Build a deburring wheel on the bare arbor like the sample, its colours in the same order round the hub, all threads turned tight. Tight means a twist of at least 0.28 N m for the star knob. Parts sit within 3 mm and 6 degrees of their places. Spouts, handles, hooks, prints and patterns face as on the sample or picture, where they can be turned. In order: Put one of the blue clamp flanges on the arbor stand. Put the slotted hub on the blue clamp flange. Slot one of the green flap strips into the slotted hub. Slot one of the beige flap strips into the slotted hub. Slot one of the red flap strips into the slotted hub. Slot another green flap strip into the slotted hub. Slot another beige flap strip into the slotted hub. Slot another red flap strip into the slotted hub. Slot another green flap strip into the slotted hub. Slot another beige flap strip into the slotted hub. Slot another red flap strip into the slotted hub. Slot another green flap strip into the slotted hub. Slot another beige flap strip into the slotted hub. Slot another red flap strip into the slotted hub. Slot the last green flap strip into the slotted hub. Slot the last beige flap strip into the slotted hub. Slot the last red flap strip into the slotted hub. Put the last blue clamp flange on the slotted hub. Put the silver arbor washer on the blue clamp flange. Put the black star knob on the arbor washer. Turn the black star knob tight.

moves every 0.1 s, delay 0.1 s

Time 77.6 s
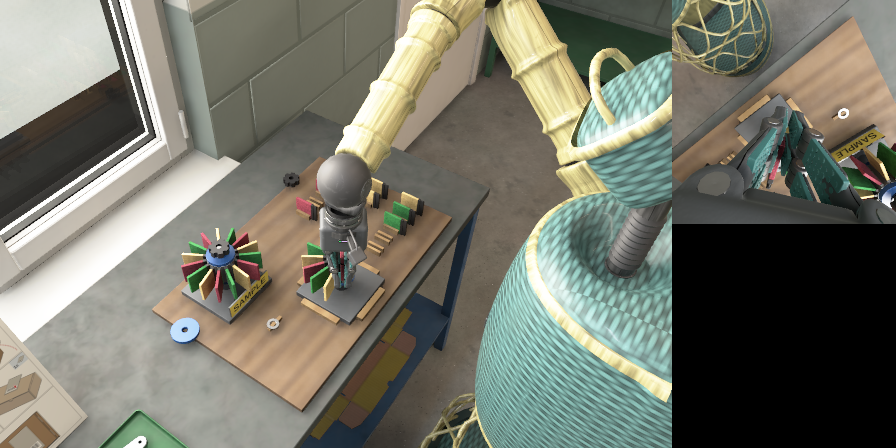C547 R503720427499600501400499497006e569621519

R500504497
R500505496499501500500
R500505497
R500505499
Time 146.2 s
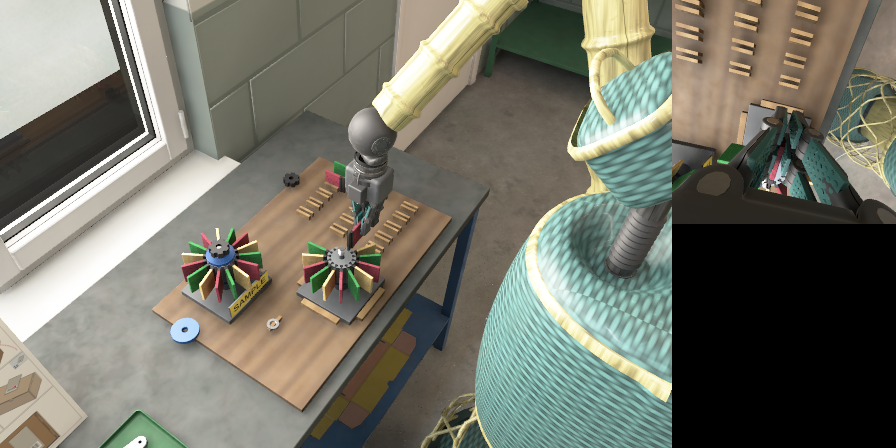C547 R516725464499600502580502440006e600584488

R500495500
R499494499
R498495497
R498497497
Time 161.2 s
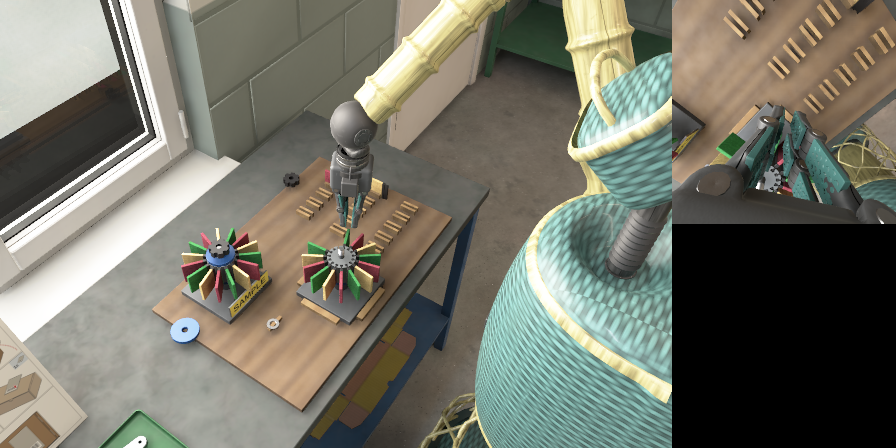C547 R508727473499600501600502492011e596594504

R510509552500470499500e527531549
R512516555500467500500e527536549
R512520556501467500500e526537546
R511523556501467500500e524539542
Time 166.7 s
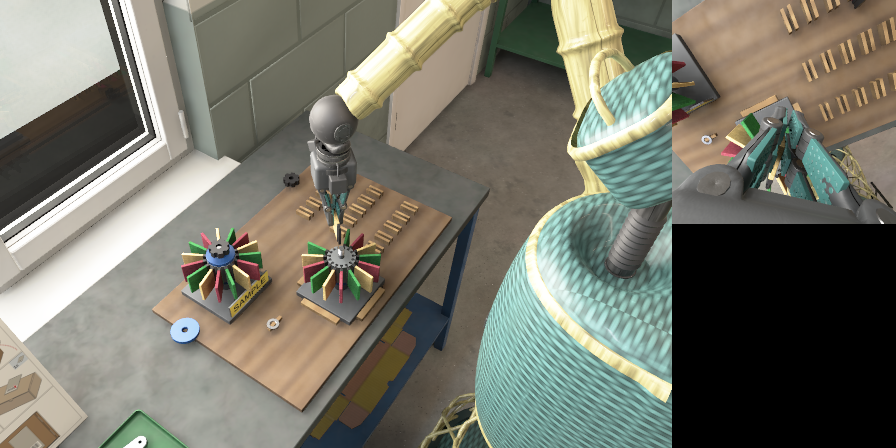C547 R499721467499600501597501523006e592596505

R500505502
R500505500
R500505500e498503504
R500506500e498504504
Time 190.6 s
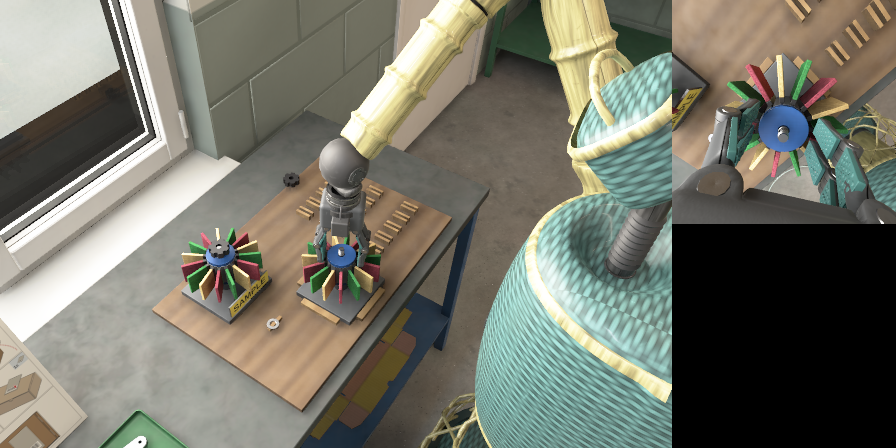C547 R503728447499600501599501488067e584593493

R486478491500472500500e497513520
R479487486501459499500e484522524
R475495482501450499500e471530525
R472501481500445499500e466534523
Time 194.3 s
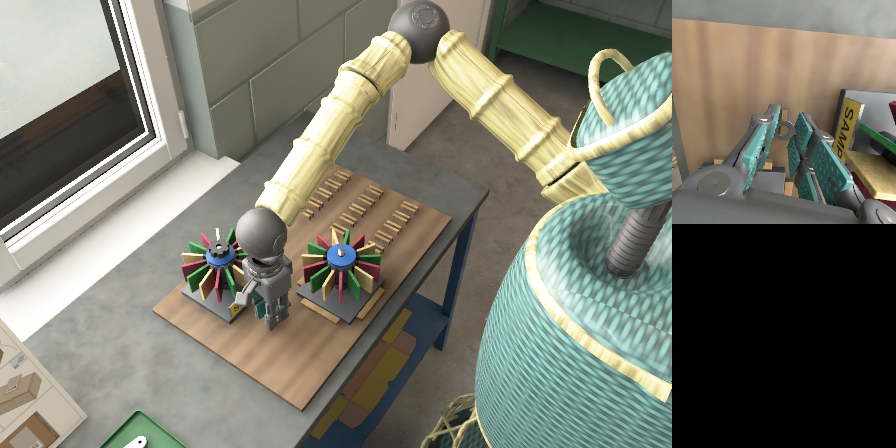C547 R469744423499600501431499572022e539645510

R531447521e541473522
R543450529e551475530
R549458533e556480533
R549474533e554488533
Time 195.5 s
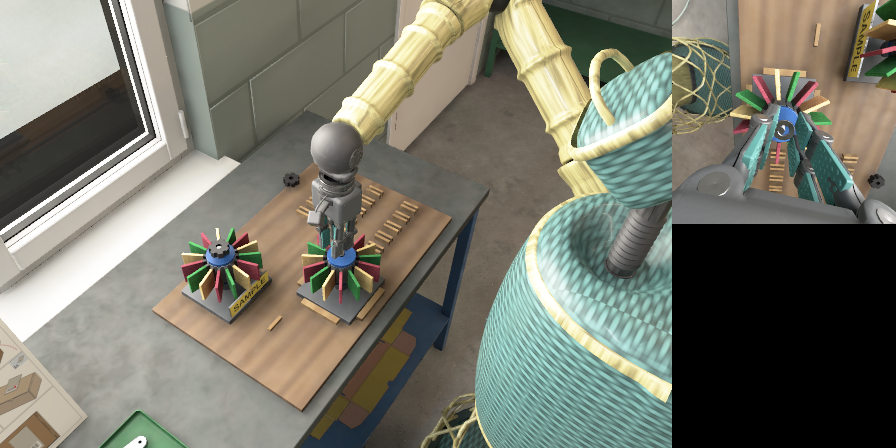C547 R500718444499600501431499572022e577630532

R501501501
R503502502
R505504504
R506506505
R504507504
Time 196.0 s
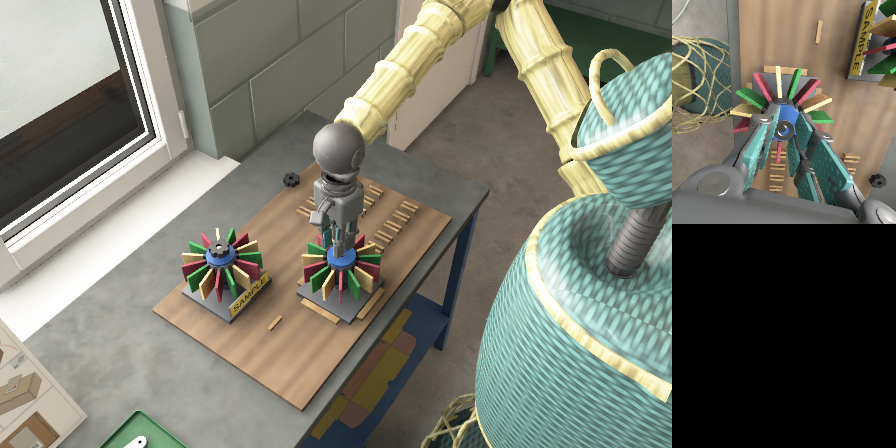C547 R502719445499600501431499572022e578630533

R503507502e500505503
R501506501e499505502
R501504500e498503501
R500504500
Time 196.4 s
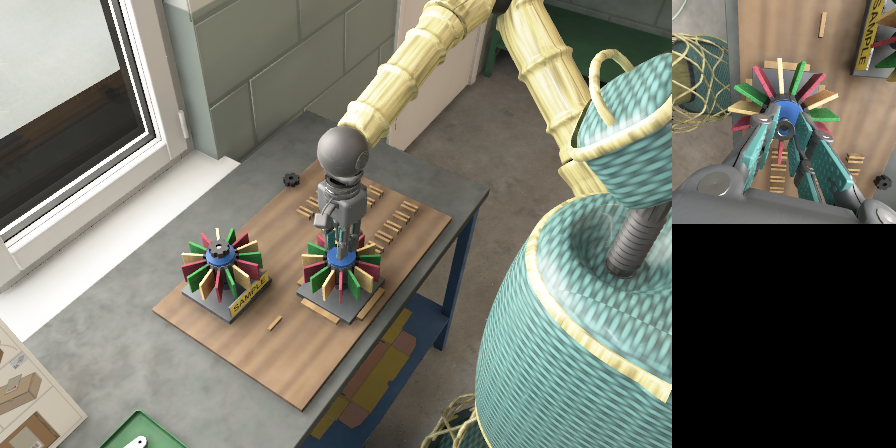C547 R503722447499600501431499572022e579632534

R500504500
R500505500
R500504500
hold
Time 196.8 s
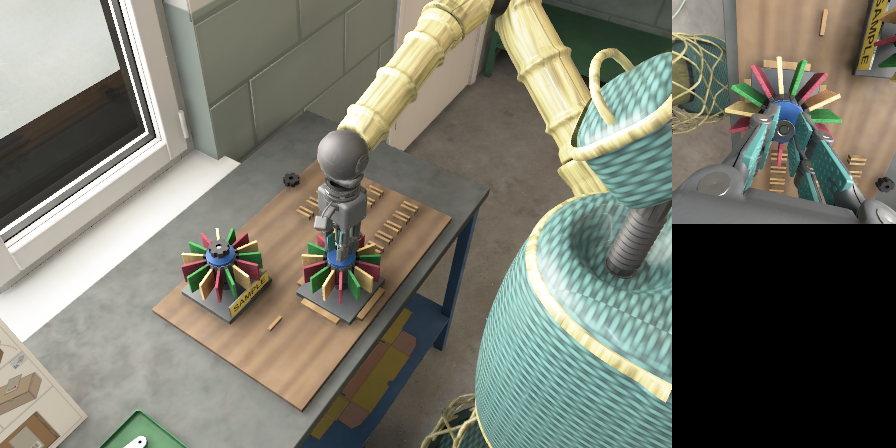C547 R503724447499600501431499572022e578632535

hold
hold
R500502499
R500504499
R500506500
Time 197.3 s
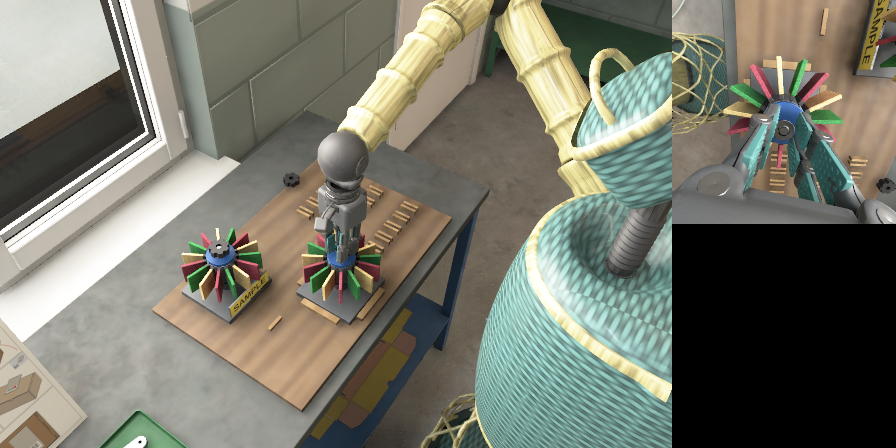C547 R503725447499600501431499572022e578633535

R500505500
R500504500
R500503499500499500513
hold
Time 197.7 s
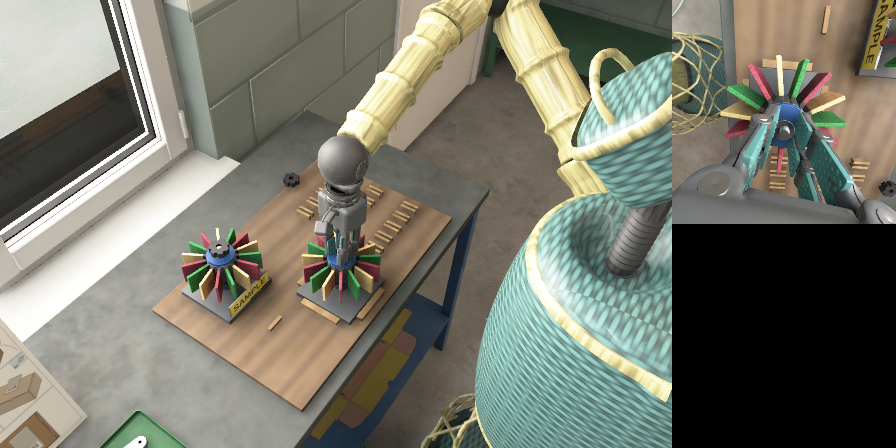C547 R503727447499600501431499572022e577633535

hold
hold
hold
R500502500
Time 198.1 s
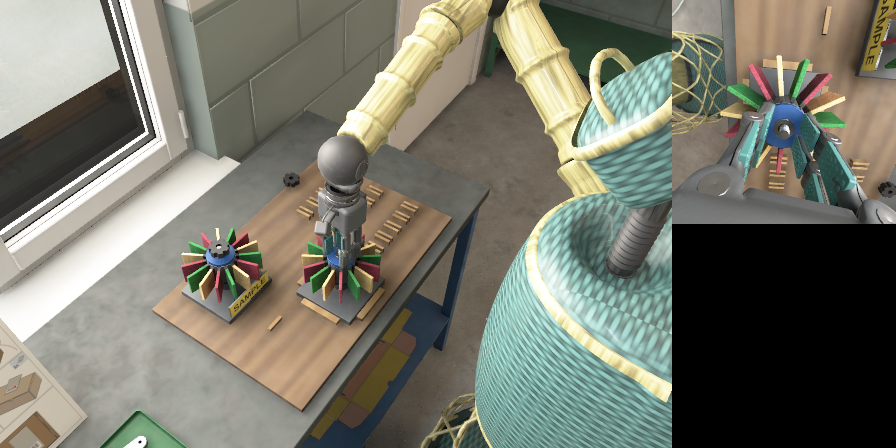C547 R503727447499600501430499572035e577633535

hold
hold
R500498500
R500492501e503499500
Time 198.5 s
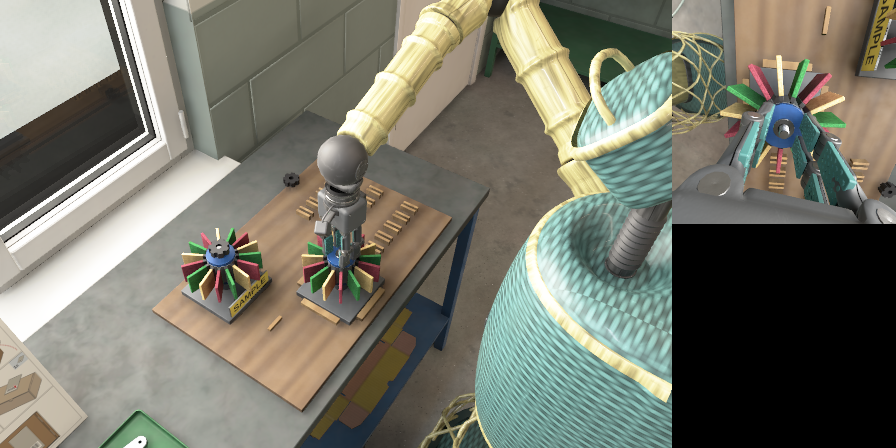C547 R503727447499600501430499572035e577633535

R498484506e508498502
R495479514e513497504
R489484529500501500500e516503510
R484493542500501500522e517510515
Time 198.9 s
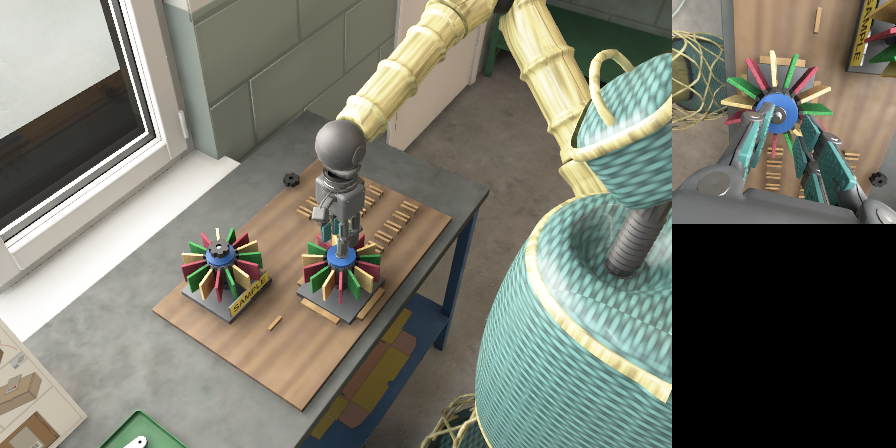C547 R501720451499600501430499572035e581632536

R481501551500501500500e516515516
R480505553e514516515
R480510553501501500500e511518515
R480516553e508519514
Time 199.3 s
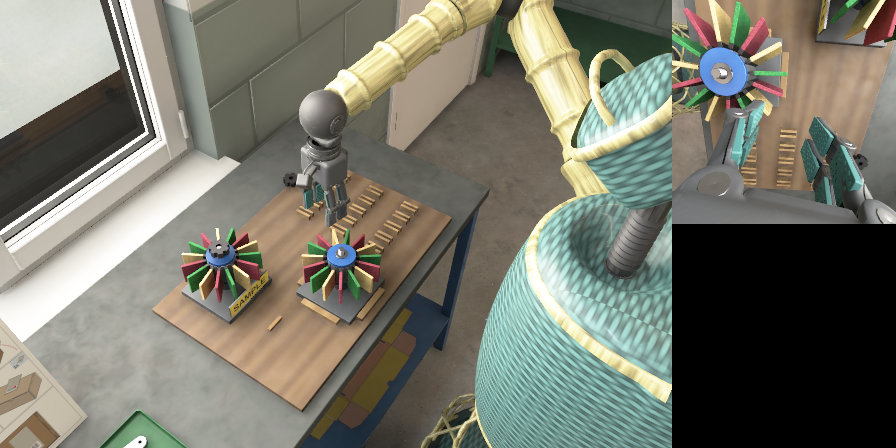C547 R493721473499600500431499573057e588638543

R480524554e505521513
R481530554501501500500e502523512
R480534554e500524511
R480536553501501501500e498525510
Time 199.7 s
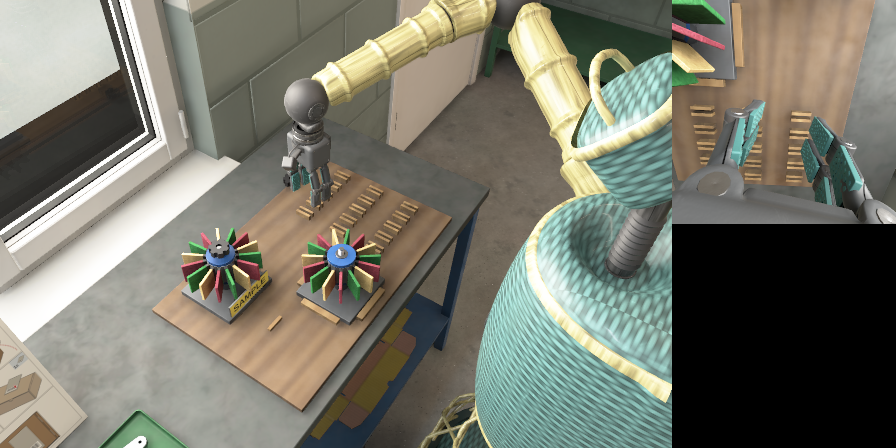C547 R484731496500600501432500573057e590647548

R480534553e497524509
R480530553501501501500e496522507
R481523550e495519505
R484516543e495514503
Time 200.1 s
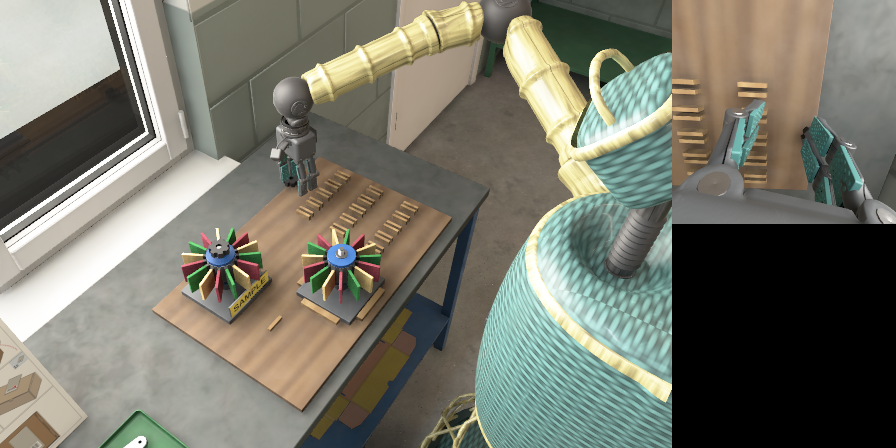C547 R476745519500600501433499574057e589658552

R488509530e496510502
R493504516e496504500
R497501505
R499500500500501500500
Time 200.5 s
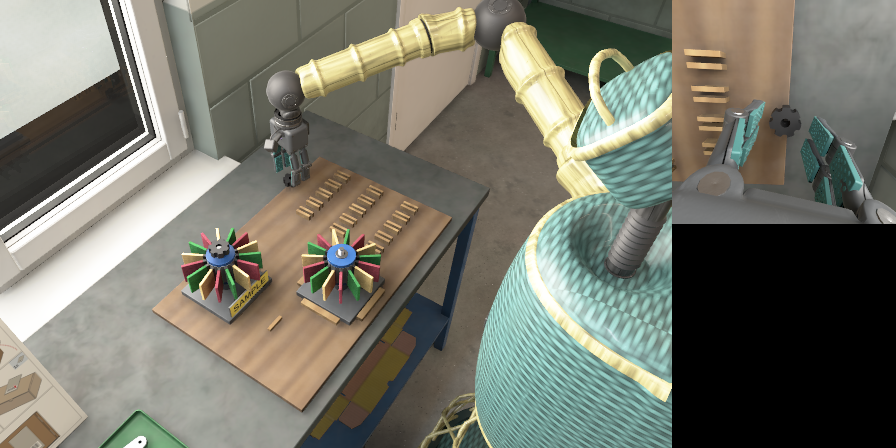C547 R471748530499600501433499574057e587663553

hold
hold
R499500499501501500500
R498502499
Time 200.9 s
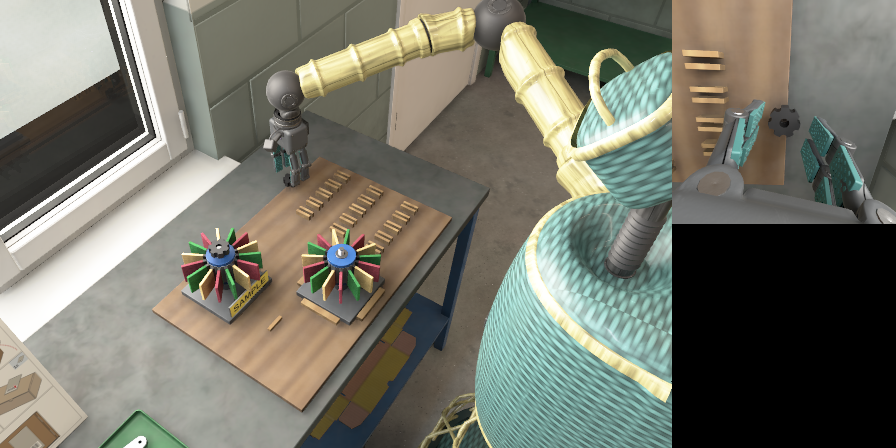C547 R471748530500600501434499575057e587663553

R498507499500501500500
R500512499
R500511500
R500507500
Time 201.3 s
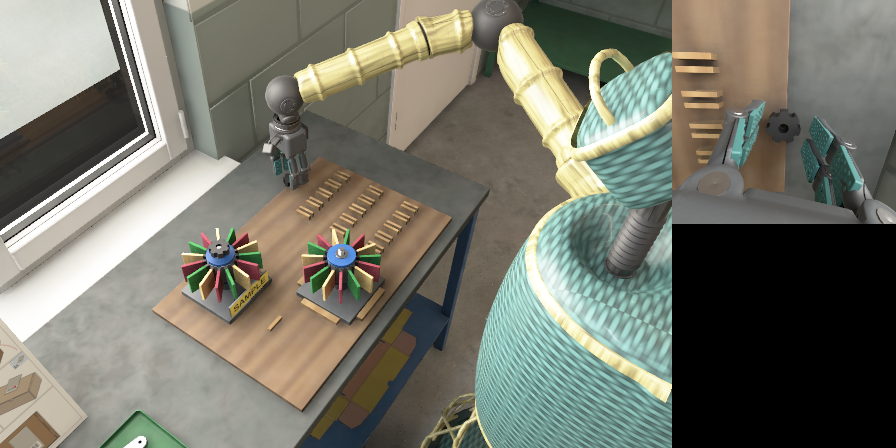C547 R471752530500600501435499576057e586663553

R500503500
hold
R500500500500500500472
hold
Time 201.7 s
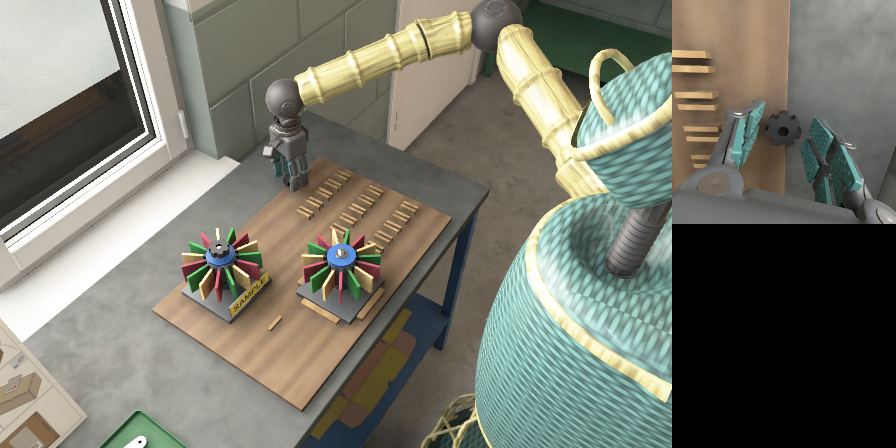C547 R471753530500600501435499576057e585664553

hold
hold
hold
hold
R500493499
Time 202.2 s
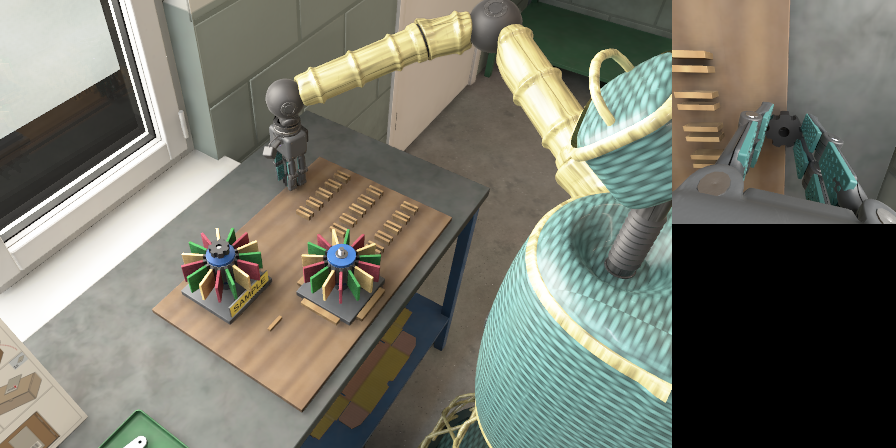C547 R471753530500600501435499576037e585664553

R501484497500498500500e504495500
R504469490500490500500e509490500
R509457481500480500500e512484499
R515449467500466500500e513481498
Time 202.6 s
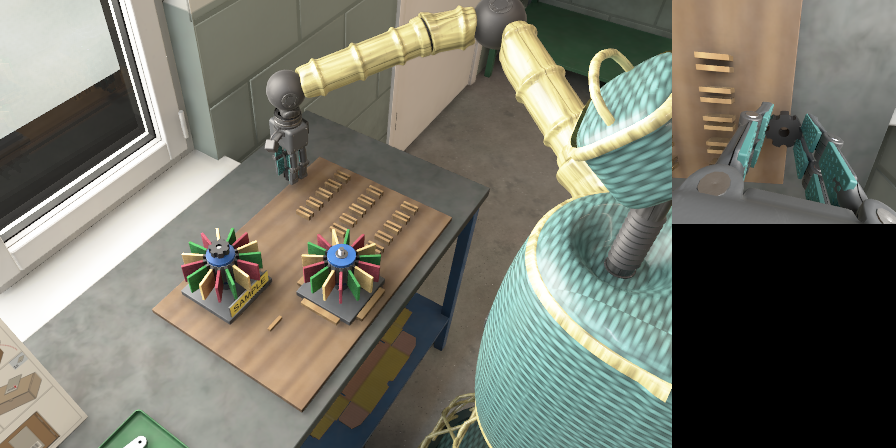C547 R472744527499600501427499569037e587662553

R519448455500455499500e513482498
R521450451500449499500e511483497
R522454449500446499500e509485497
R523467449500446499500e505491498
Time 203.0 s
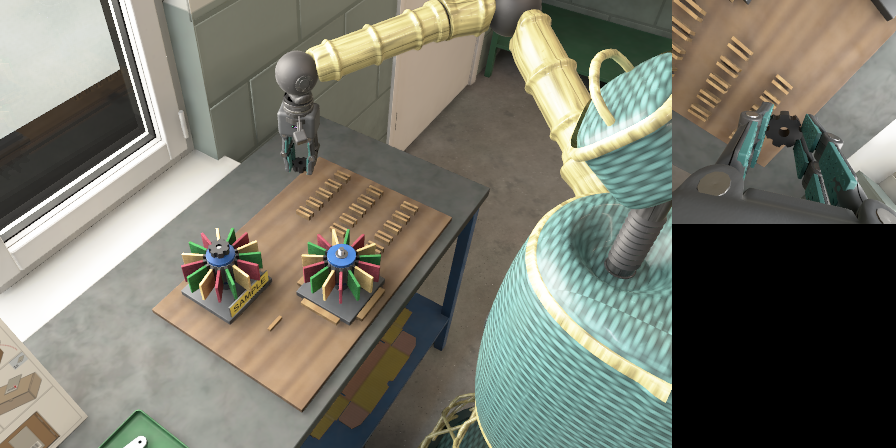C547 R480722509499600502400498509037e593654552

R523482449500446499500e500497499
R522493449499446499500e497502500
R523498449499446498500e492505499
R523500449500447499500e490506499
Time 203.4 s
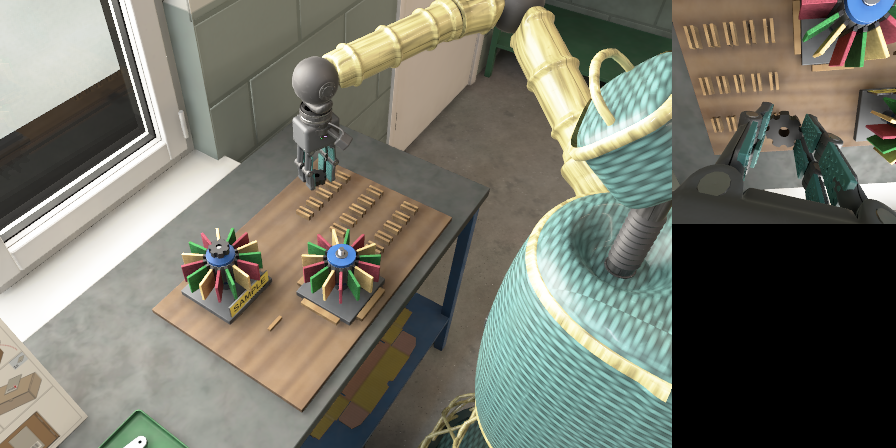C547 R491715487499600502424500435037e594651551

R522501449500447499500e486506498
R523500449500446499500e483506497
R522500449499447499500e480507495
R521501451499450499500e479506494
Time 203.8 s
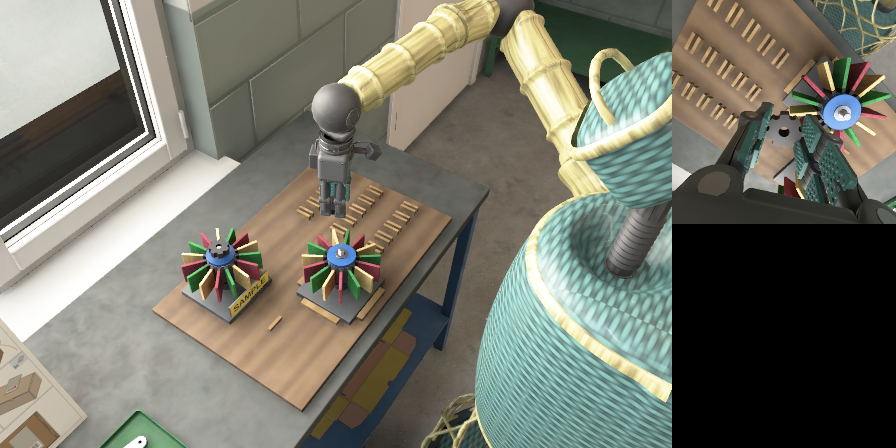C547 R501715466498600502493502400037e588653550

R519501457499455499500e478506492
R513500469500468499500e483503494
R507501483500482499500
R503503493499493499500
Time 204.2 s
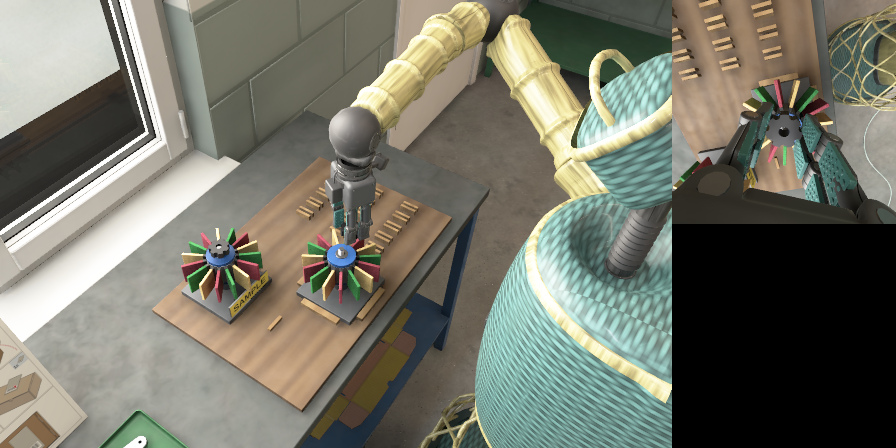C547 R508715451499600502547502412037e580655548

R501504498
hold
R500501499500500500500
hold
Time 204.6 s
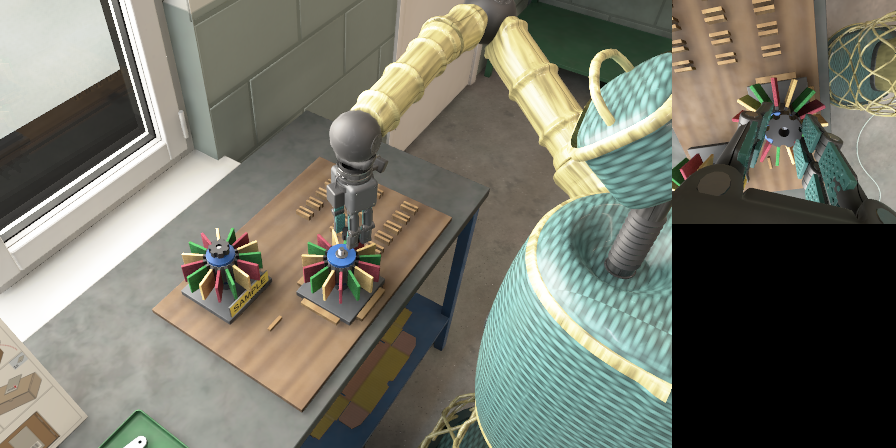C547 R508716450499600501550501414037e579655547

hold
R497500499
R494501497
R490503494
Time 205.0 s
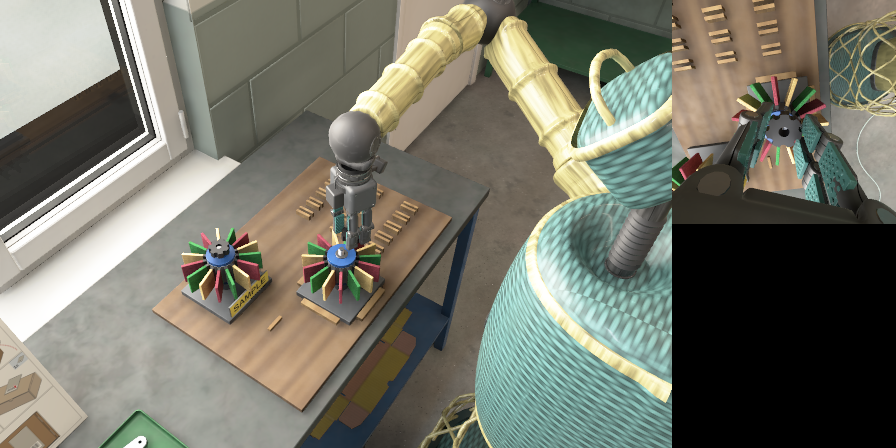C547 R507717449499600501551501414037e579655547

R488505493
R490506494
R494505496
R498504498
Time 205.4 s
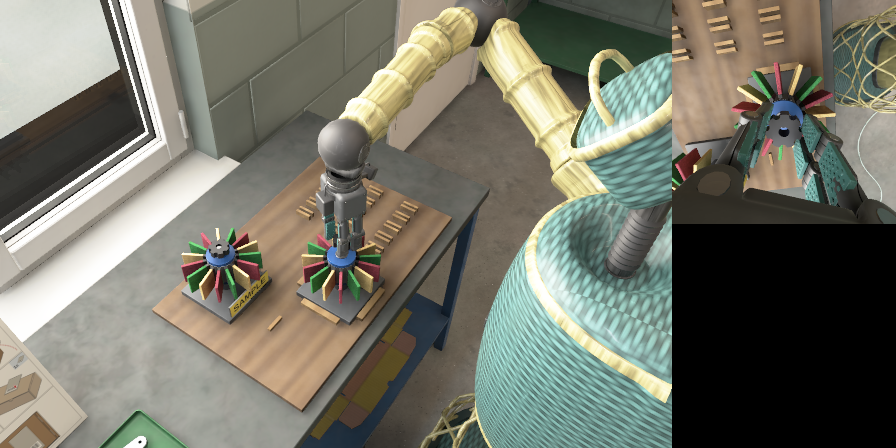C547 R503719447500600501550501414037e574655545

R499504499
R500504500e498506501
R500504500
R500504500
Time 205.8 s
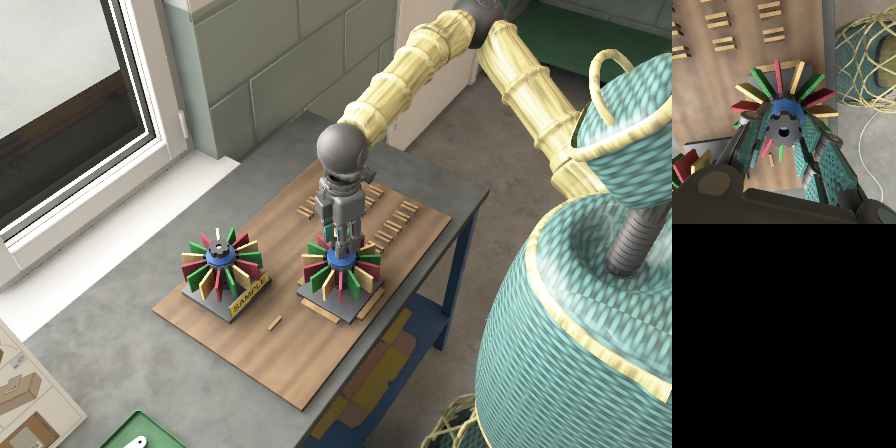C547 R503721447499600501550501414037e573657545

R500504499
hold
hold
hold
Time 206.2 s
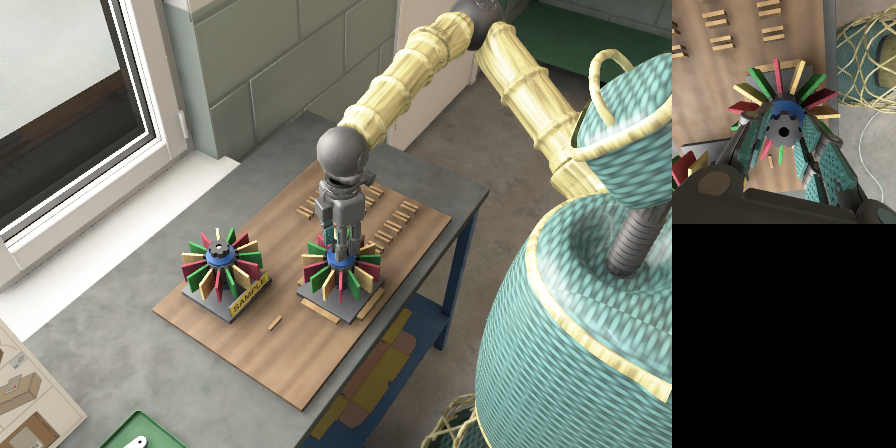C547 R503722447499600501550501414037e573658545

R500501500
R500504500
R500505500
R500500500
hold
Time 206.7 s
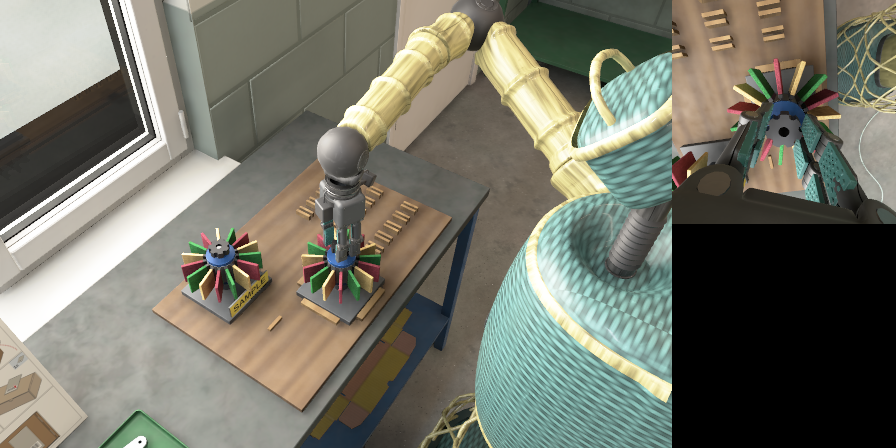C547 R503722447499600501550501414037e573658545

hold
hold
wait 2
R500500499500507500500
R500500499500517500500
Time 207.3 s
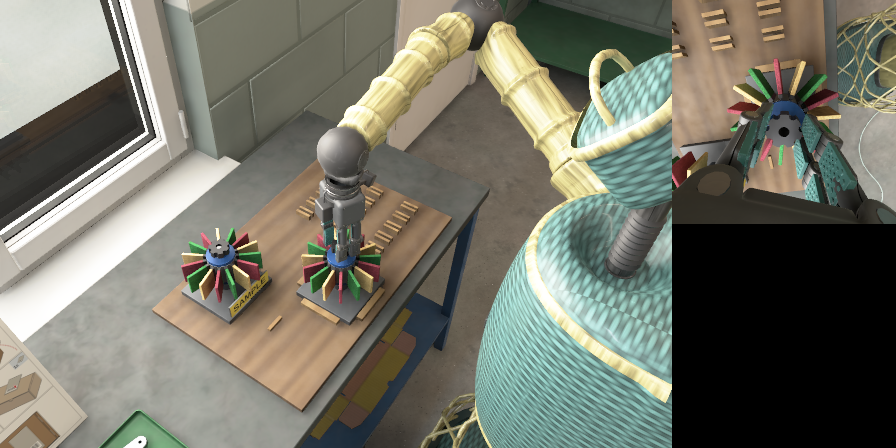C547 R503722447499600501550501413037e573658545

R500500499500530501500e503489497
R500500499500541501500e503487496
R500500499500549500500
R500500499500551500500e504481493
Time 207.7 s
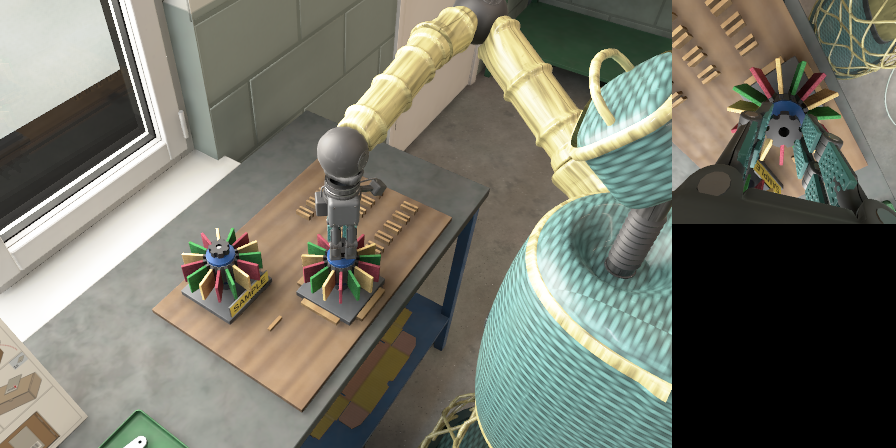C547 R503723447499600501502501400037e574654544

R500500499500541501500
R500500499500528501500
R500500499500520500500e501493497
R500500499500518500500
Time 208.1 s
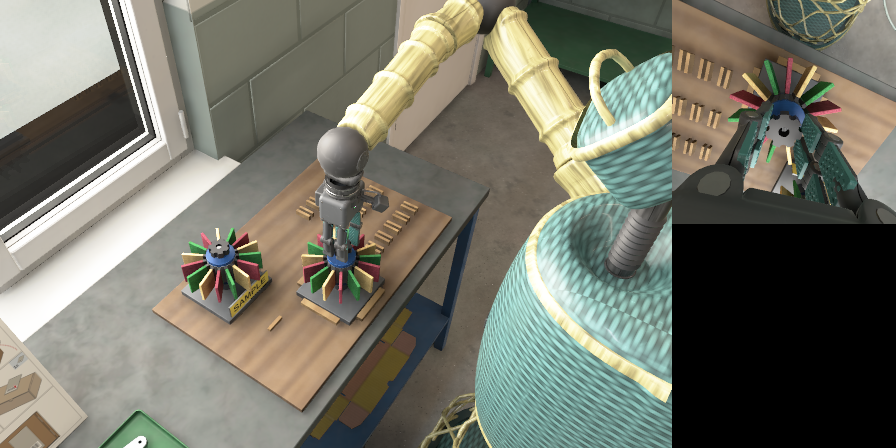C547 R503723447499600501450501413037e576646541

R500500499500518501500
R500500499500518501500e502494498
R500500499500523500500
R500500498500536500500e503486494
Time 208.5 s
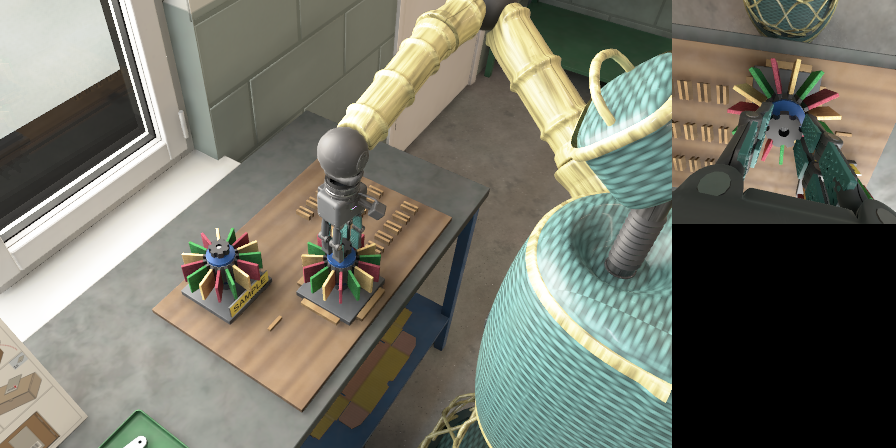C547 R503723447499600501428500430037e576644540

R500500498500547501500e504481491
R500500498500552501500
R500500498500552501500e505477488
R500499498500540501500
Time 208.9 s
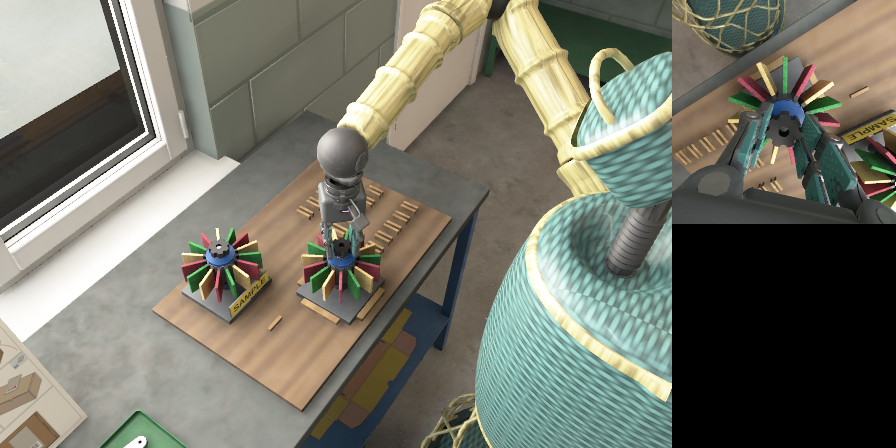C547 R503723447500600501400500492037e578636537

R500499498500527501500
R500499498500520501500
R500499498500518501500e502493496
R500499498500518501500
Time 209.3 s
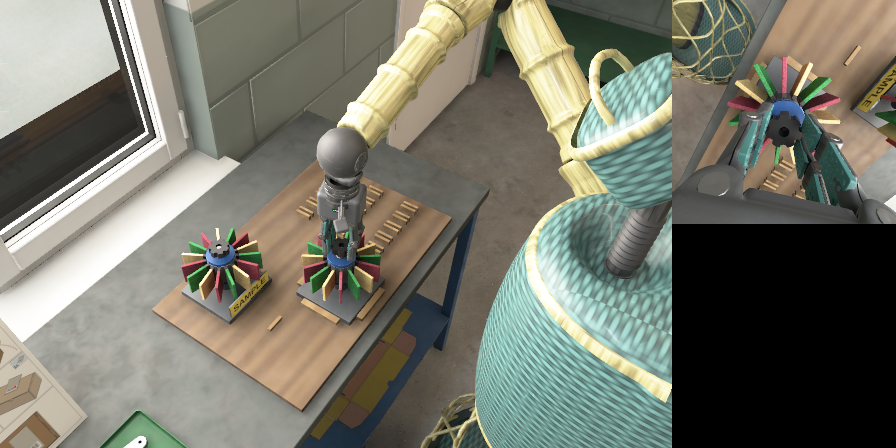C547 R503723447500600501405499533037e579630533

R500499498500518501500
R500499498500518501500
R500499498500518501500e502492495
R500499498500518501500
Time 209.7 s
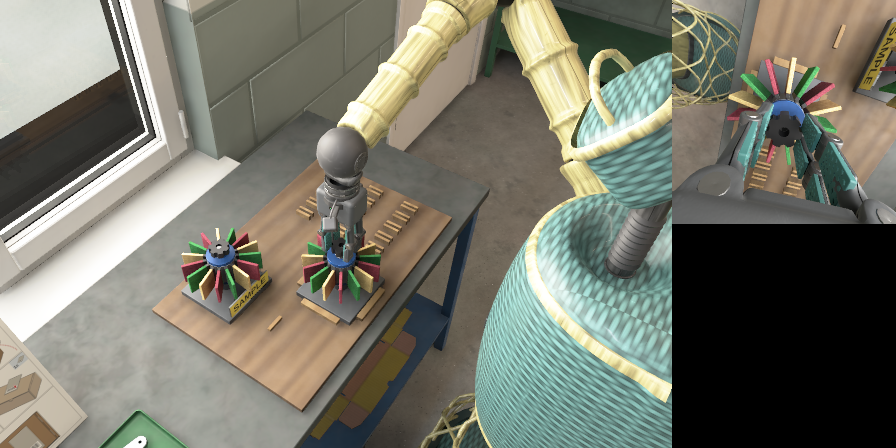C547 R503723447500600501418499557037e580626531

R500499498500518501500
R500499498500518501500
R500499498500518501500e502491493
R500499497500523501500
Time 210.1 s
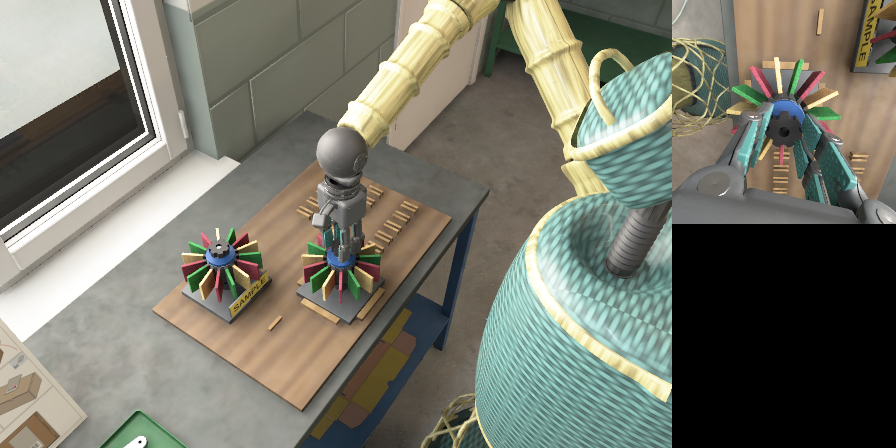C547 R503723447500600501436499577037e581622528

R500499497500537501500e504481485
R500499497500549501500
R500499497500556501500e506470472
R499499498500554501500
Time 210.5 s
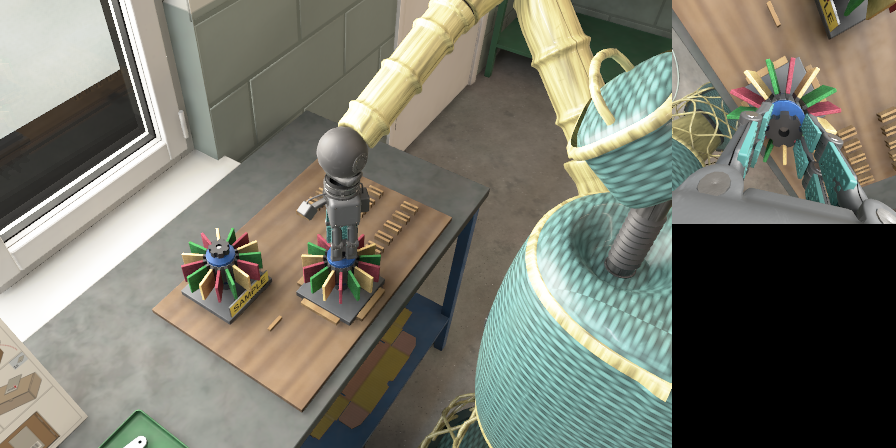C547 R503723447500600501490499600037e582614522

R499499498500541501500e504477476
R499499498501527501500
R499499498500520501500
R499499498500519501500e502489487
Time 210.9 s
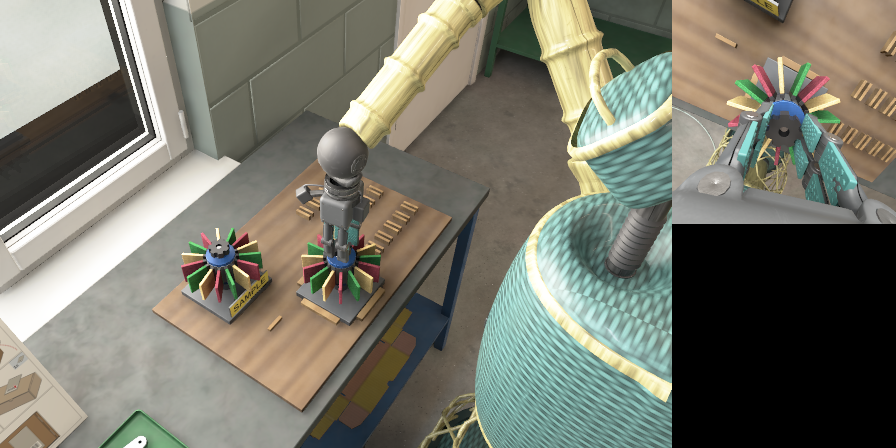C547 R503723447500600501544499590037e584605512

R499499498500519500500
R499499498500523500500
R499499498500537501500e504480472
R499499498500550501500
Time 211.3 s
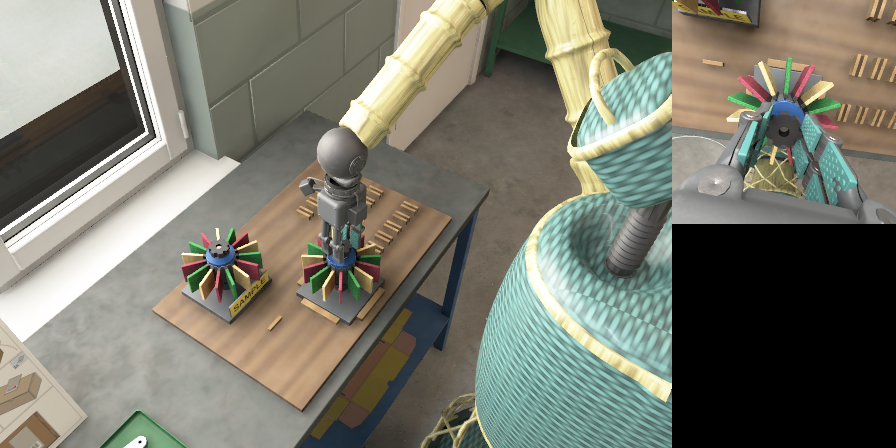C547 R503723447500600501572500570037e585600506

R499499498500557500500e504471452
R499499498500555501500e503474452
R499499498500541501500
R499499498500527500500
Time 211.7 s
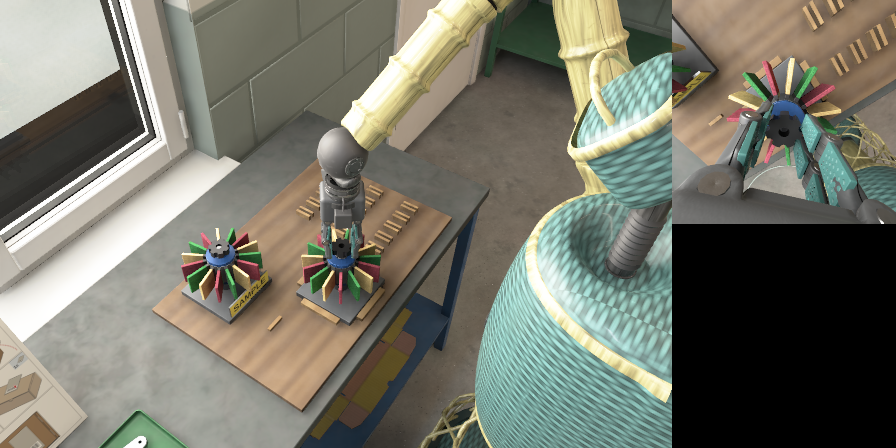C547 R503723447500600501600500498037e586589488

R499499498500520501500
R499499498500519501500e502493482
R499499498500519500500
R499499498500521501500
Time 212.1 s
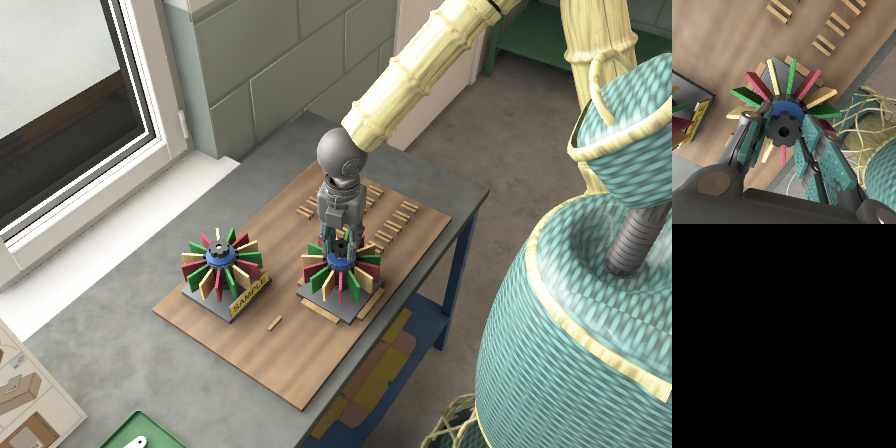C547 R503723447500600501594501467037e587585478

R500499498500531501500e501489468
R500499498500539501500
R500499498500533501500e500492466
R500499498500522501500
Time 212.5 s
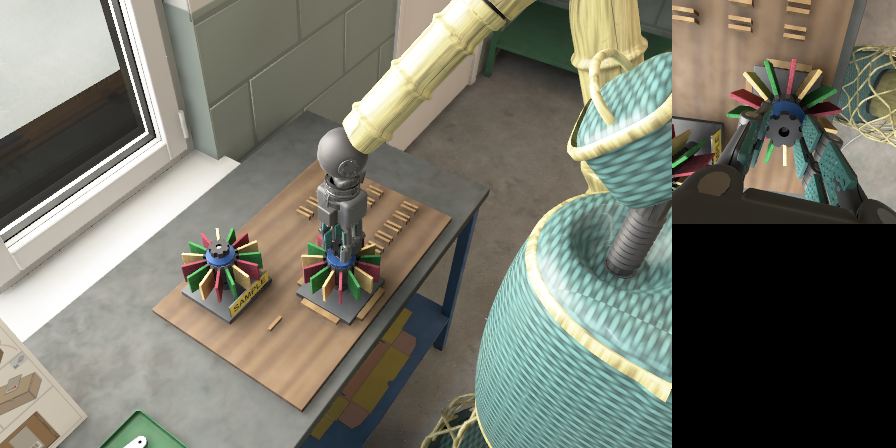C547 R503723447500600501569501427037e587581465

R500499498500510501500
hold
hold
R500500500500500500500
hold
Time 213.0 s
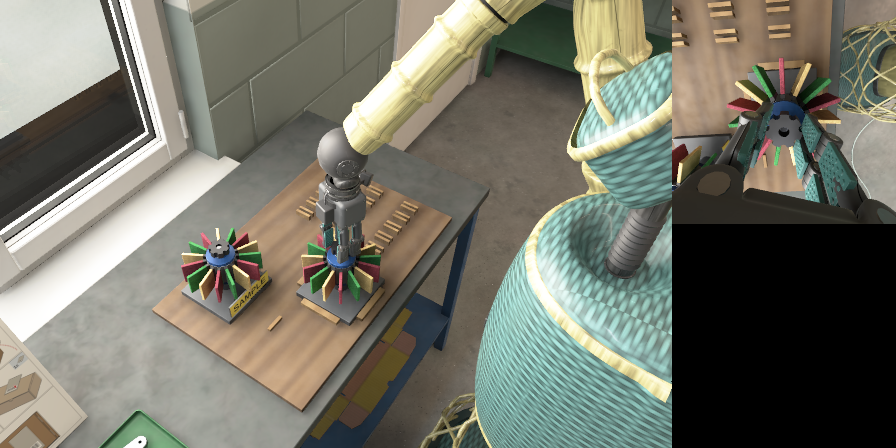C547 R503723447500600501558501418037e587580459

hold
hold
R500500499500500500511
hold
hold
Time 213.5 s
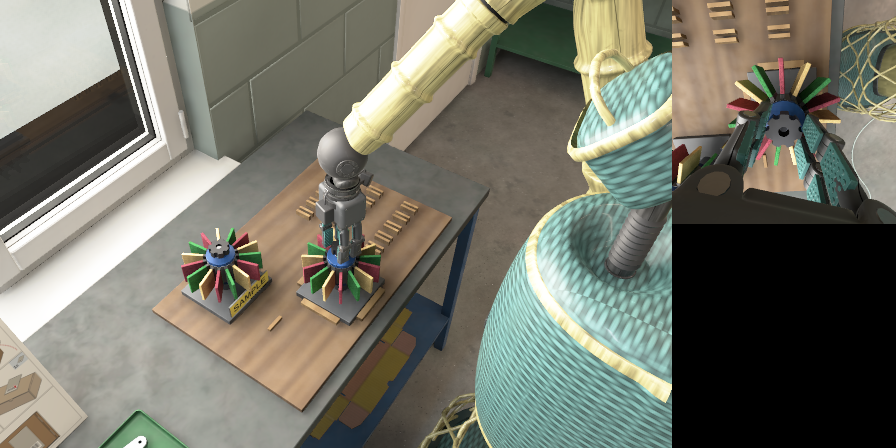C547 R503723447500600501558501418048e586580459

hold
R500500500500498500500
R500499499500486500500
R500499499500471500500e502506528
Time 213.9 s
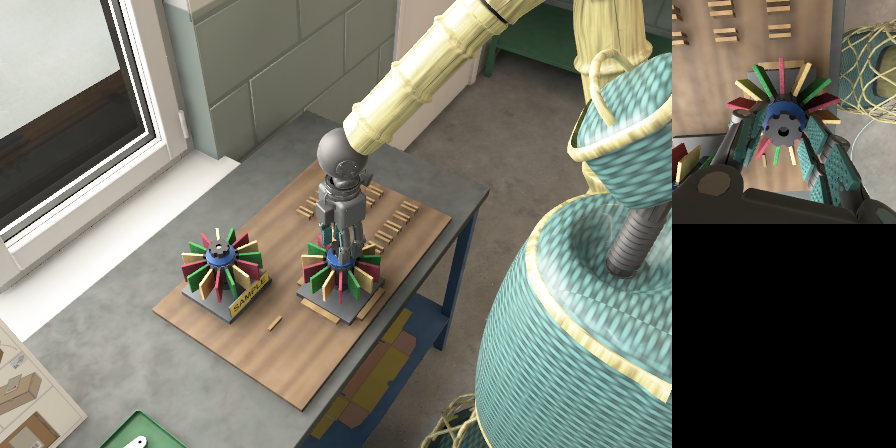C547 R503723447500600501560501420049e586580460

R500499500500457500500e501511544
R500500500500447500500e500516553
R500500500500442500500e499520557
R500500500500441500500e498524557
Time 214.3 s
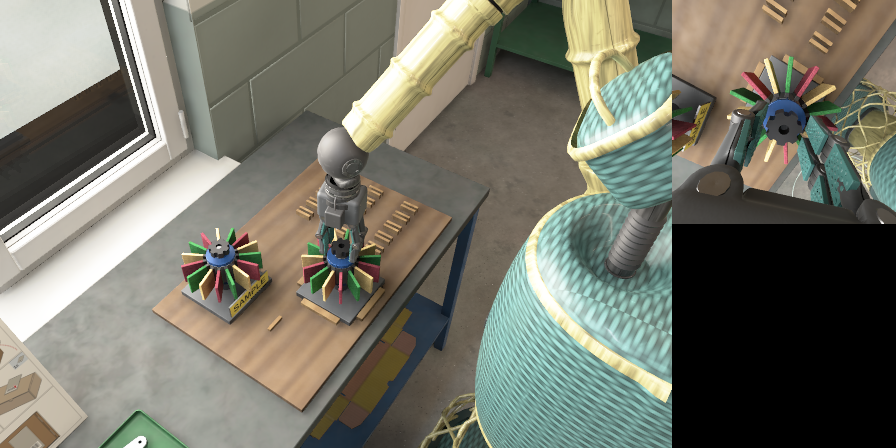C547 R503723447499600501597501476049e587584476

R500500500500441500500e497528555
R500501500501441500500e496530551
R500501500501441500500
R500500500500441500500e495533544
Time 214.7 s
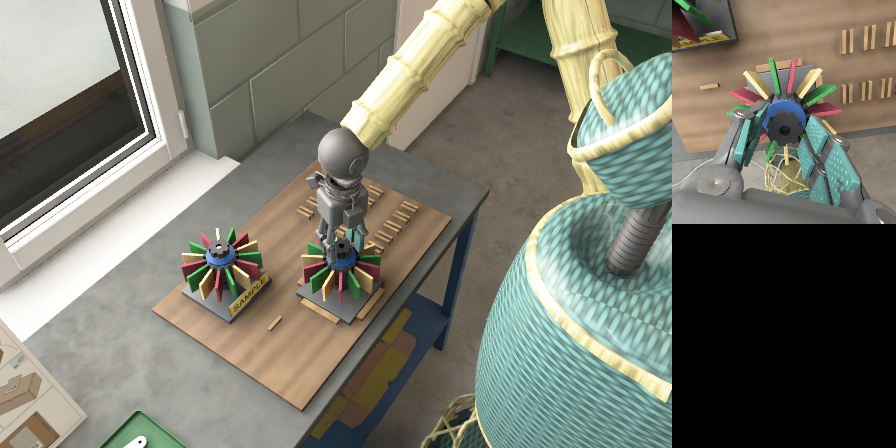C547 R503723446499600501580500560049e586595499

R500500500500441499500
R500500500500441499500e493534538
R500500500500442500500
R500501500500443500500e494532530
